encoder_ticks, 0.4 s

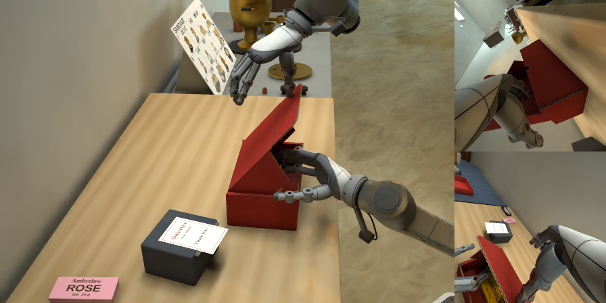R joints 101 46 -110 114 37 -42 95, 656 2 1039, 11 6 -99, 88 47 12, 104, tips 9 -10 133, 25 113 135, 7 112 136, -12 113 131. L joints 2 20 -34 103 -31 -6 -33, 617 105 892, 99 8 -11, -9 99 -11, 83, tips 10 1 134, 25 -98 135, 6 -98 135, -11 -101 131. Torso joints 761. Base. Camera 563 984 1493, 16 -84 -51, -99 -16 -4
3192,2571,791,3349,2469,1569,3124,104,9,-10,133,25,113,135,7,112,136,-12,113,131,2067,2271,1662,3221,1694,1979,1671,83,10,1,134,25,-98,135,6,-98,135,-11,-101,131,761,0,0,2048

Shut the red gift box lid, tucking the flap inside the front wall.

3192,2572,791,3350,2467,1568,3125,104,9,-10,133,25,112,135,7,112,136,-12,112,131,2048,2264,1664,3243,1689,1966,1674,79,10,-3,134,25,-99,135,6,-99,135,-11,-99,131,761,0,0,2048
